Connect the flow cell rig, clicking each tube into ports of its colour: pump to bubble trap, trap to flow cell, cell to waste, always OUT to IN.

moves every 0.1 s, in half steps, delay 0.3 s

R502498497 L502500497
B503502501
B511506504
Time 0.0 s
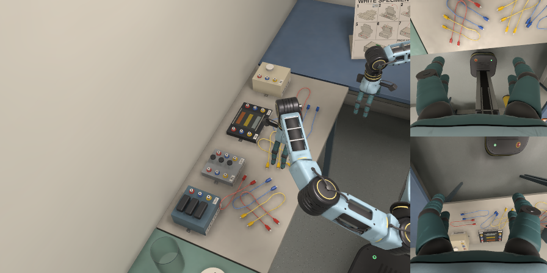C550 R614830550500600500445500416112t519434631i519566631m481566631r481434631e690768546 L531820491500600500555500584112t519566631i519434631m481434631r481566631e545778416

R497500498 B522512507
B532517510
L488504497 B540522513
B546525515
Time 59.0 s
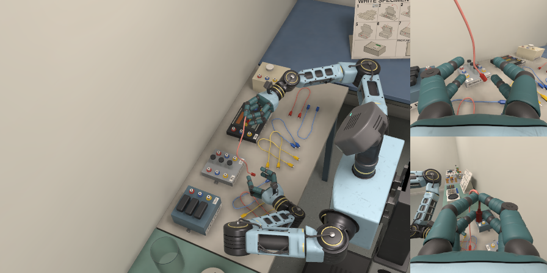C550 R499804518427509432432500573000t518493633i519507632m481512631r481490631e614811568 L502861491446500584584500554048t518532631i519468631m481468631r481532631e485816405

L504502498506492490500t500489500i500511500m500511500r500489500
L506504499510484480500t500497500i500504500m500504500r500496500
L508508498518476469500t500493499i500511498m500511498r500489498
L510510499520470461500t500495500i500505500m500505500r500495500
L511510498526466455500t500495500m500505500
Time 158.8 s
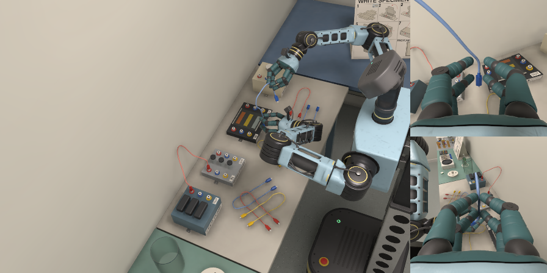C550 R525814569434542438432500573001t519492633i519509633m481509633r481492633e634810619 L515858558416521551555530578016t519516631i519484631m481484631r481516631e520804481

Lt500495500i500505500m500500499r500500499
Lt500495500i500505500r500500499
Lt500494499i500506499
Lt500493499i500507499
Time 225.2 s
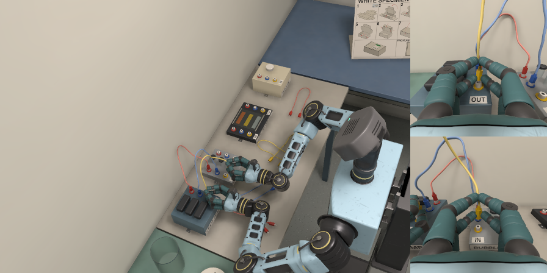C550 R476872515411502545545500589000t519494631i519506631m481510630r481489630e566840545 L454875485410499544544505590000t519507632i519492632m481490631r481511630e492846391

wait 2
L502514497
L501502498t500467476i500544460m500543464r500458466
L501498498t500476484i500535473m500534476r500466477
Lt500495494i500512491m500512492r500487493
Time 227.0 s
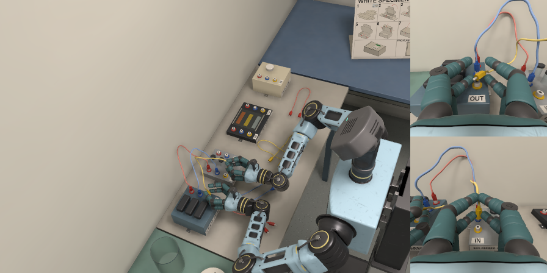C550 R475872515411502545545500589000t519494631i519506631m481510630r481489630e566839545 L454875486411502545545505589020t519518631i519482631m481485630r481519631e492846390

Lm500488503
L494494491
L492484490
L490474489m500488502
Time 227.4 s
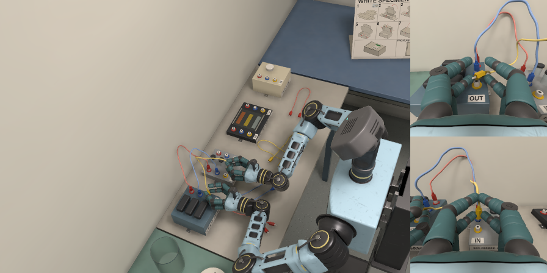C550 R475872515411502545545500589000t519494631i519506631m481510630r481489630e566839545 L455875486411502545545505589020t519518631i519482631m481484630r481519631e492846390

L490472489m500488502
L494478494m500495501
L499486497m500505499
Lm500508499
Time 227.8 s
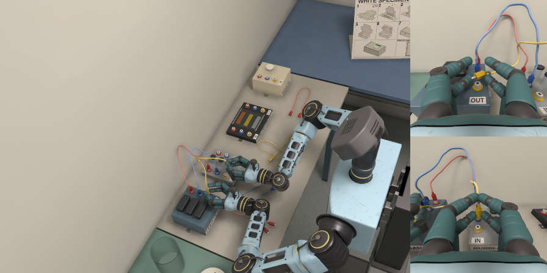C550 R475872515411502545545500589000t519494631i519506631m481510630r481489630e566839545 L454873485411502545545505589020t519518631i519482631m481479632r481519631e491845390

Lm500508498
Lm500505499
hold
hold
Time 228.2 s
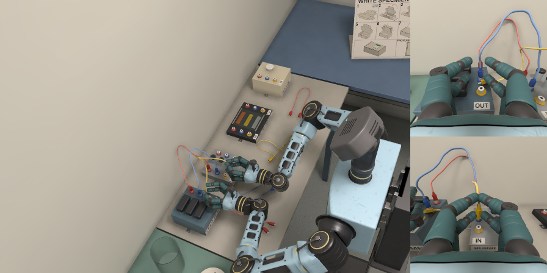C550 R475872515411502545545500589000t519494631i519506631m481510630r481489630e566839545 L453871484411502545545505589020t519518631i519482631m481476632r481518631e490844388

hold
R503486499 Lt500504500i500497500m500497500r500503500
R504470498 Lt500515500i500486500m500486500r500514500
R503436495500498500500 Lm500486500
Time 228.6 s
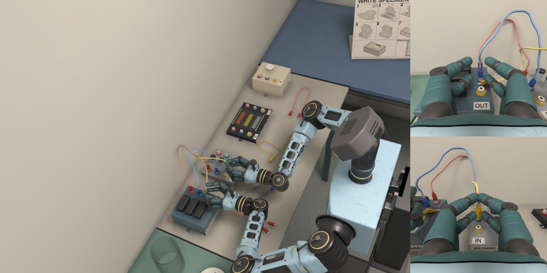C550 R475872515411502545545500589000t519494631i519506631m481510630r481489630e566839545 L453870484411502545545505589020t519518631i519482631m481482631r481518631e490844388

R502408489500496500500e499456523 L502498497
R504398472500490500500e493446522 L505494489500502500500
R507404452501484498500e480430516 L511492476500506500500
R507418429499478497500e465418503 L526490448502516501500
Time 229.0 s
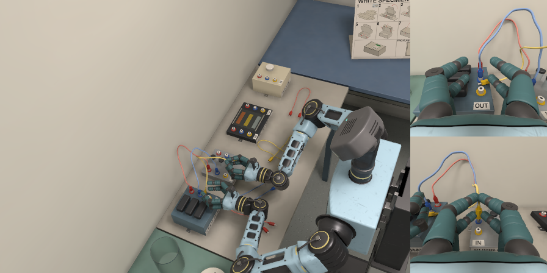C550 R475868515411502545545500589000t519494631i519506631m481510630r481489630e567838547 L453870484411502545545505589041t519529631i519472631m481472631r481528631e490844388

R509426411499472494500e457408494 L544492419503526499500
R512434396499468494500e451400483 L563500401506538499500
R514438388499466494500e449392472 L578510393506546499500
R518444383499468494500e445394453 L588520392506552499500
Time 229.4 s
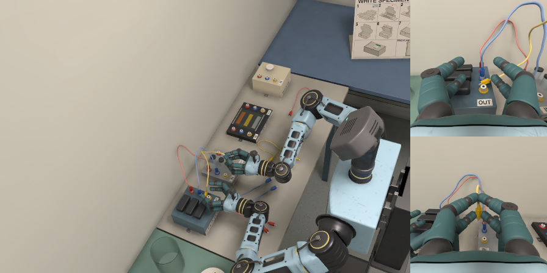C550 R476852508407503538538500593000t519494631i519506631m481510630r481489630e564827549 L455870481412502548548505587049t519533631i519468631m481468631r481532631e490843383

R520452383499474494500e446414447 L590524396504552498500
R522466384499482494500e443438430 L588526402504546498500
R524480392e442464423 L582524412504536498500
R522490417e453480432 L562520435501524498500
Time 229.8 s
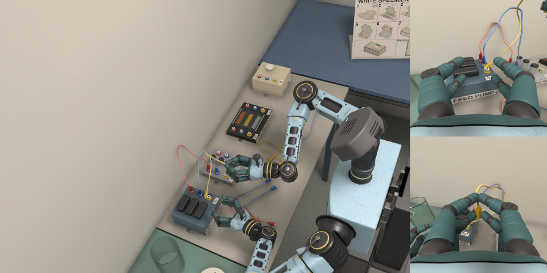C550 R477841489402506520520500598000t519494631i519506631m481510630r481489630e555809545 L466870464426501568568503574049t519533631i519468631m481468631r481532631e494835360

R516490449e471482453 L542512460
R508476477e488468474 L522506483
R504458493e502458489
R503446499e510444495
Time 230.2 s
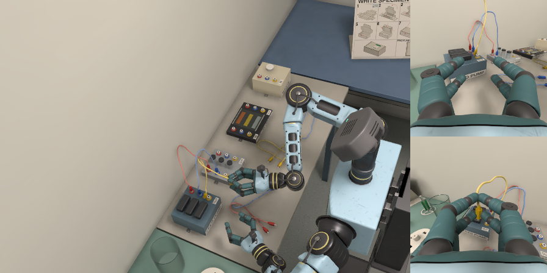C550 R481837471401509512512500599000t519494631i519506631m481510630r481489630e546801533 L480874449443500582582500557049t519533631i519468631m481468631r481532631e502828344

R504440500e515438498
R504438500e517442499 L503498499
R504440500e520442498
R502444501e522442495
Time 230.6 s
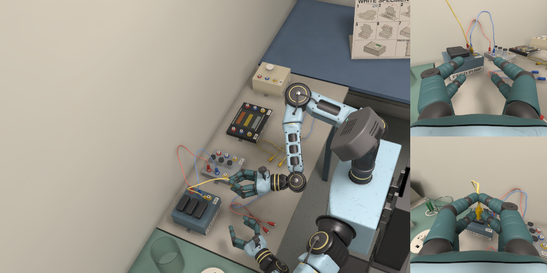C550 R481831468401509512512500599000t519494631i519506631m481510630r481489630e545795530 L482875447445500584584500555049t519533631i519468631m481468631r481532631e504827342

R502446501e521450497
R503448499
R504450500
R503454502
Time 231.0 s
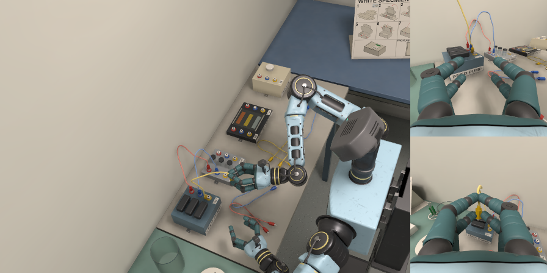C550 R481821467401509512512500599000t519494631i519506631m481510630r481489630e548785529 L482875447445500584584500555049t519533631i519468631m481468631r481532631e504827342

R503456502e521468501
R504458500e523458493
R504460500e523460493
R503464499
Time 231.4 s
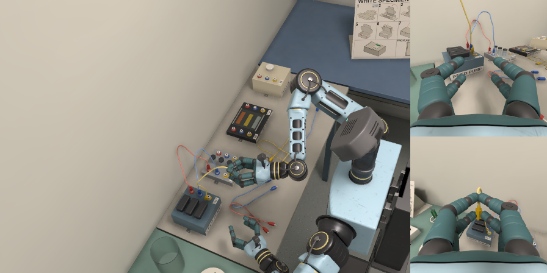C550 R481813467401509512512500599000t519494631i519506631m481510630r481489630e551779530 L482875447445500584584500555049t519533631i519468631m481468631r481532631e504827342

R502468501
R503478502
hold
hold
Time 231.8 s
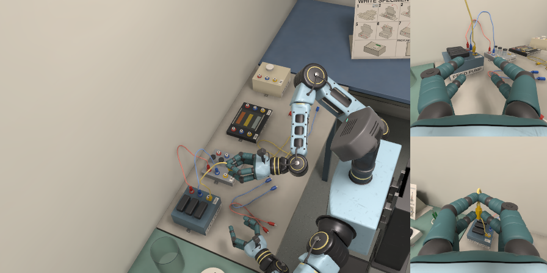C550 R482807467401509512512500599000t519494631i519506631m481510630r481489630e555773529 L482875447445500584584500555049t519533631i519468631m481468631r481532631e504827342

hold
hold
hold
hold
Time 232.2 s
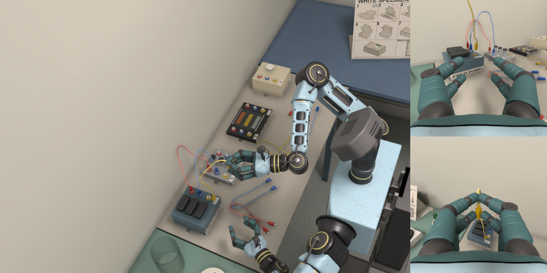C550 R482804467401509512512500599000t519494631i519506631m481510630r481489630e556772529 L482875447445500584584500555049t519533631i519468631m481468631r481532631e504827342

R503500502 L503500502
R505500503
hold
hold
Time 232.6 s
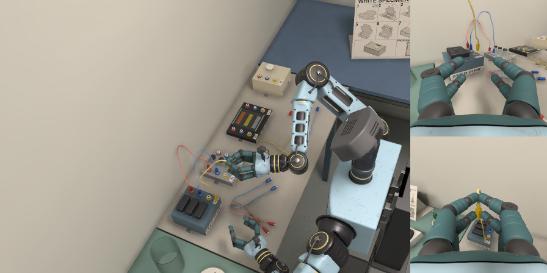C550 R482804467401509512512500599000t519494631i519506631m481510630r481489630e556772529 L482875447445500584584500555049t519533631i519468631m481468631r481532631e504827342

hold
hold
hold
hold
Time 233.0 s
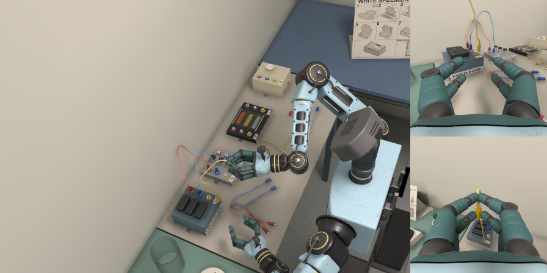C550 R482804468401509512512500599000t519494631i519506631m481510630r481489630e556772530 L483875447445500584584500555049t519533631i519468631m481468631r481532631e504827342

hold
hold
hold
hold
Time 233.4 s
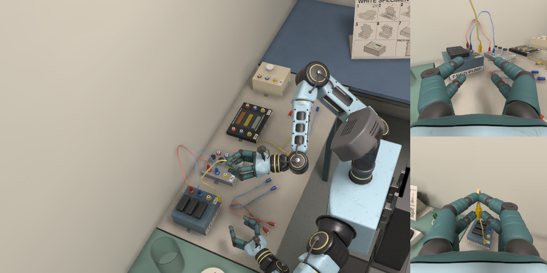C550 R482804468401509512512500599000t519494631i519506631m481510630r481489630e556772530 L483875447445500584584500555049t519533631i519468631m481468631r481532631e504827342

hold
hold
hold
hold
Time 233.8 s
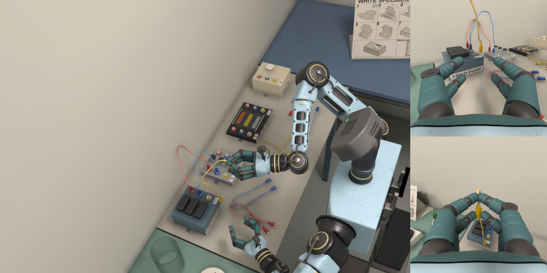C550 R482804468401509512512500599000t519494631i519506631m481510630r481489630e556772530 L483875447445500584584500555049t519533631i519468631m481468631r481532631e504827342

hold
hold
hold
hold
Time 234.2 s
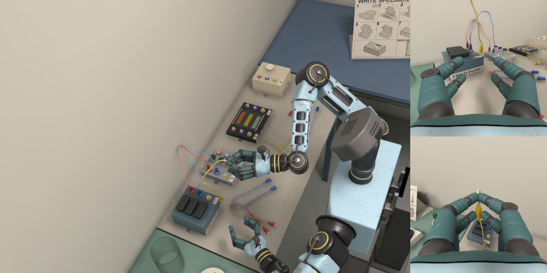C550 R482804468401509512512500599000t519494631i519506631m481510630r481489630e556772530 L483875447445500584584500555049t519533631i519468631m481468631r481532631e504827342

hold
hold
hold
hold
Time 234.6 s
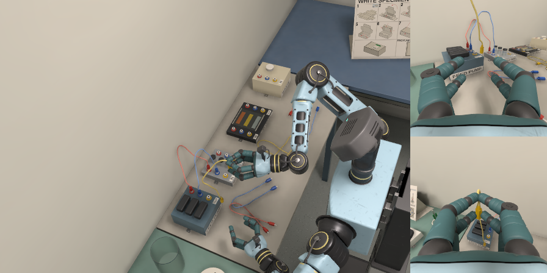C550 R482804468401509512512500599000t519494631i519506631m481510630r481489630e556772530 L483875447445500584584500555049t519533631i519468631m481468631r481532631e504827342

hold
L494494520501502503500t500492500i500508500m500508500r500492500
L486490541501504506500t500496499i500506499m500506499r500494499
L472484565502508508500t500485496i500523494m500523494r500477494
L465482577501512510500t500495500i500505500m500505500r500495500
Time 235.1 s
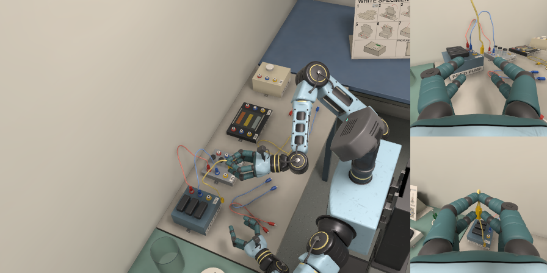C550 R482804468401509512512500599000t519494631i519506631m481510630r481489630e556772530 L483875447445500584584500555049t519533631i519468631m481468631r481532631e504827342

L462480578499512509500t500497501i500502501m500502501r500498501
L465482566500510507500t500498500i500503500m500503500r500497500
L474486548t500484494i500524490m500525490r500475490
L484492528t500494499i500509498m500509498r500491498
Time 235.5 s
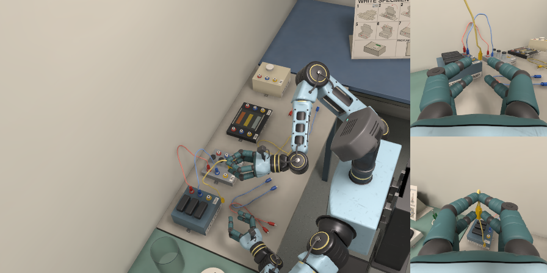C550 R482804468401509512512500599000t519494631i519506631m481510630r481489630e556772530 L479874454448498585585502552025t519522629i519481629m481481629r481519629e499830348

L494496513499502502500t500504502i500492503m500492503r500508503
Lt500509504
hold
L502498501
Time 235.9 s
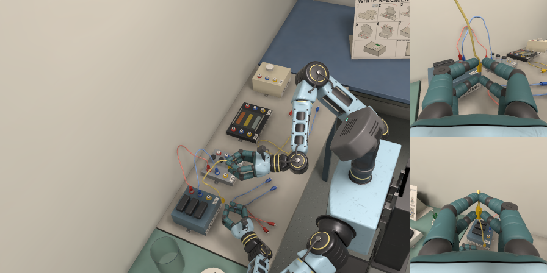C550 R482804468401509512512500599000t519494631i519506631m481510630r481489630e556772530 L473871465453496588588506548001t519512627i519494625m481493626r481507626e496831353

hold
hold
L500498504498502499500t500503500i500497500m500497500r500503500
L498498511499504497500
